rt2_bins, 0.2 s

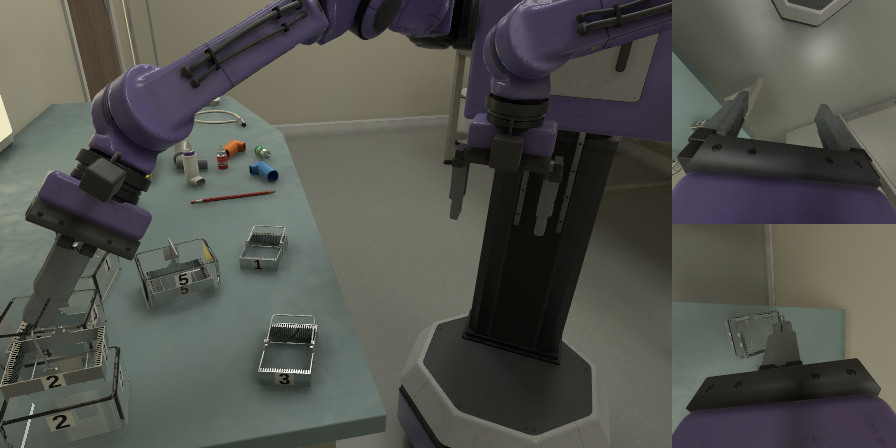R 796 -419 148, 66 -15 -73, 55 -56 62, 1. L 420 -60 146, 0 0 -100, 0 100 0, 94. Camera 1010 -24 431, -80 -36 -47, -41 91 0

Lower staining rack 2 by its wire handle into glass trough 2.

0 127 127 124 129 122 128 255 128 128 128 128 128 128 0
